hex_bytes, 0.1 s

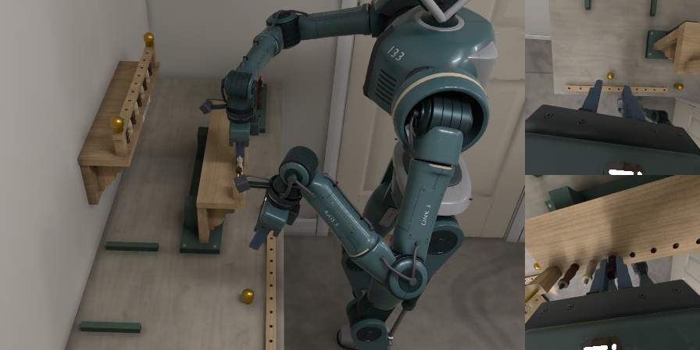R -39 907 1148, -1 100 0, 3 0 100, 14. L 6 871 841, -35 94 6, 20 1 98, 36. Base. Camera 1094, 1 64 77, 100 -2 0

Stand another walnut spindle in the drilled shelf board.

8008007FA800800800C2B800800800800800800AC5800800800
